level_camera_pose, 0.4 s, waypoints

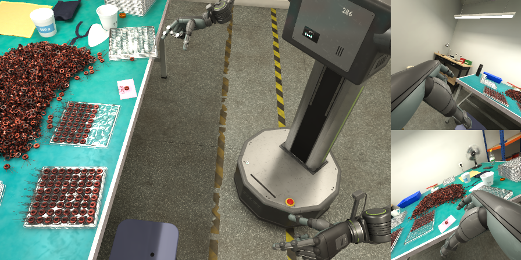R -73 910 1270, -52 51 -68, -80 -2 60, 75, tips 18 -10 148, 18 113 149, 7 52 89, -12 48 79, -25 47 71. L 272 904 392, -82 46 35, 53 34 78, 83, tips 18 13 147, 18 -124 147, 7 -52 89, -11 -48 79, -25 -47 71. Camera 1875, 2 77 64, 100 -2 0
R482728568448551432420498560075t500500500i500500500m500500500r500500500l500500500 L568726348418546535553534578083t500500500i500500500m500500500r500500500l500500500

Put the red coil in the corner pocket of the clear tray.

R478728566458569441411481541056t500512501i500483492m500499500l501500501 L568726348418545535553534578083i501500500
